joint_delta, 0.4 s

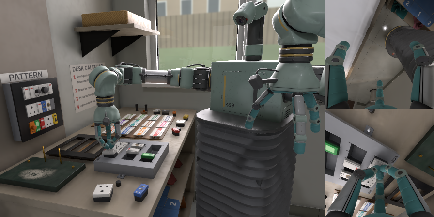R joints 97 53 -93 101 -122 112 -108, 495 -309 87, 0 0 -100, 48 -88 0, 0, tips 0 -6 147, 7 5 147, -7 4 148. L joints 121 50 -92 124 -102 119 -55, 360 221 228, 0 0 -100, 0 -100 0, 142, tips 0 82 147, 71 -41 147, -71 -41 147. Torso joints 243. Base. Camera 860 338 398, -68 -69 -24, -70 71 -3

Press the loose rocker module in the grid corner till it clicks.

R461500500499491462518509t500519488i477487481m524486480 L499499499498499500499500 B500500500
